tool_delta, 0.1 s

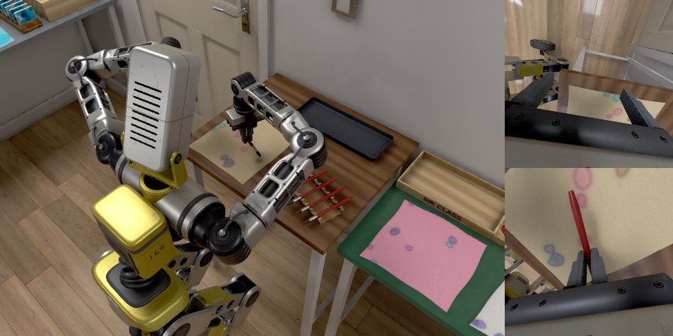R -48 948 965, 0 100 0, 88 1 47, 9. L -263 891 1062, 0 100 0, 69 0 72, 110. Base. Camera 1004, -2 75 66, 100 3 0

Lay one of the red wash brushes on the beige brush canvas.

R523491521499500471491 L500500500 B500500500
